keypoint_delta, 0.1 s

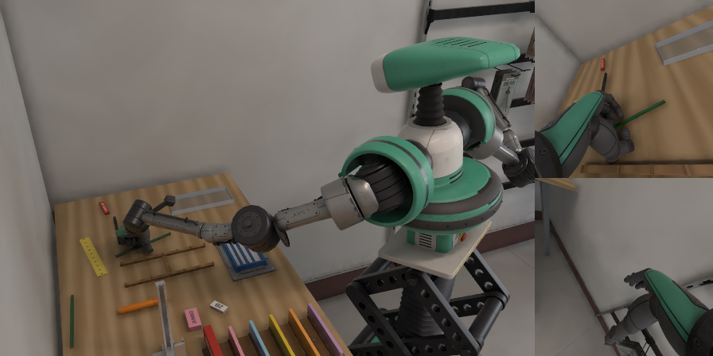R 587 748 1636, 0 100 0, -78 0 63, 96, tips 15 -12 123, 21 106 124, 4 106 125, -13 107 122, -28 104 102. L -352 906 1166, 14 98 12, 64 0 -77, 12, tips 17 -28 106, 18 -66 107, 6 -43 74, -10 -40 66, -22 -39 60. Base. Camera 901, 0 50 87, 100 -1 0

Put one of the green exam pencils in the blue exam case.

R499500500499499500499500501 L499500500504500497498500504t500500501i500500500m500500501r500501500l500500500 B500500500
